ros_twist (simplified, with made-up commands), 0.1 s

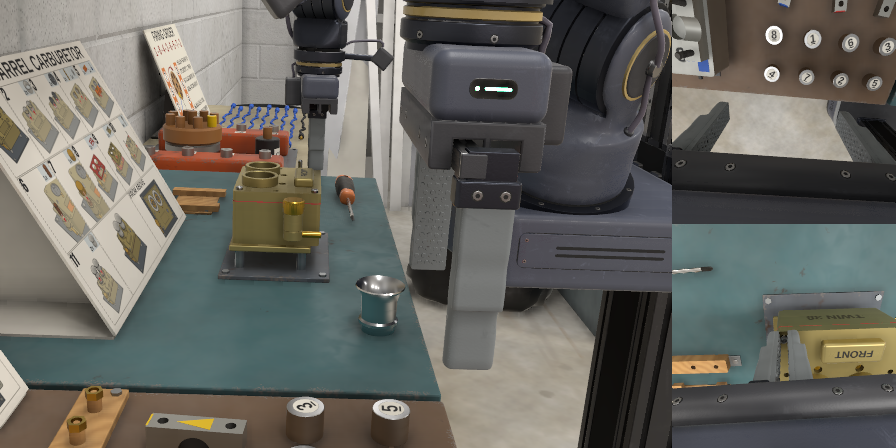R 323 -91 903, 0 0 -100, -5 100 0, 7. L 260 587 988, 0 0 -100, 0 -100 0, 110. Base. Camera 331 936 1128, -4 -95 -30, -100 3 5

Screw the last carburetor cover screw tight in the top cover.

right_twist: {linear: {x: 0.000, y: 0.000, z: 0.000}, angular: {x: 0.00, y: 0.01, z: -2.07}}
right_gripper: {position: 0.001}
left_twist: {linear: {x: 0.000, y: 0.000, z: 0.000}, angular: {x: 0.00, y: 0.00, z: 0.00}}
left_gripper: {position: 0.110}
cmd_vel: {linear: {x: 0.000, y: 0.000}, angular: {z: 0.00}}
